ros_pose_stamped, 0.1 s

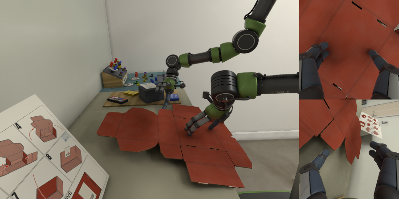R 601 -186 81, 39 86 -33, 14 30 94, 100, tips 0 -59 146, 12 58 147, -12 58 147. L 459 7 27, 41 -36 -84, -84 -49 -21, 101, tips 0 59 146, 12 -58 147, -12 -59 146. Base. Camera 622 648 399, 4 -93 -35, -100 -2 -6
right_pose: {position: {x: 0.6009, y: -0.1856, z: 0.0806}, orientation: {x: 0.171, y: 0.798, z: 0.565, w: 0.121}}
right_gripper: {position: 0.0996}
right_thumb: {thumb_x: 0.0000, thumb_y: -0.0590, thumb_z: 0.1458}
right_index: {index_x: 0.0115, index_y: 0.0577, index_z: 0.1467}
right_middle: {middle_x: -0.0115, middle_y: 0.0577, middle_z: 0.1469}
left_pose: {position: {x: 0.4591, y: 0.0067, z: 0.0270}, orientation: {x: 0.817, y: -0.501, z: 0.281, w: 0.046}}
left_gripper: {position: 0.1006}
left_thumb: {thumb_x: 0.0000, thumb_y: 0.0594, thumb_z: 0.1455}
left_index: {index_x: 0.0115, index_y: -0.0581, index_z: 0.1467}
left_middle: {middle_x: -0.0115, middle_y: -0.0586, middle_z: 0.1463}
base: {forward: 0.0000, left: 0.0000, turn_left: 0.000}

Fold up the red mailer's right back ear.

right_pose: {position: {x: 0.6036, y: -0.1547, z: 0.0855}, orientation: {x: 0.174, y: 0.799, z: 0.562, w: 0.123}}
right_gripper: {position: 0.1000}
right_thumb: {thumb_x: 0.0000, thumb_y: -0.0587, thumb_z: 0.1457}
right_index: {index_x: 0.0115, index_y: 0.0580, index_z: 0.1466}
right_middle: {middle_x: -0.0115, middle_y: 0.0572, middle_z: 0.1469}
left_pose: {position: {x: 0.4597, y: 0.0071, z: 0.0217}, orientation: {x: 0.816, y: -0.502, z: 0.284, w: 0.037}}
left_gripper: {position: 0.0978}
left_thumb: {thumb_x: 0.0000, thumb_y: 0.0565, thumb_z: 0.1465}
left_index: {index_x: 0.0115, index_y: -0.0585, index_z: 0.1467}
left_middle: {middle_x: -0.0115, middle_y: -0.0577, middle_z: 0.1468}
base: {forward: 0.0000, left: -0.0002, turn_left: 0.000}
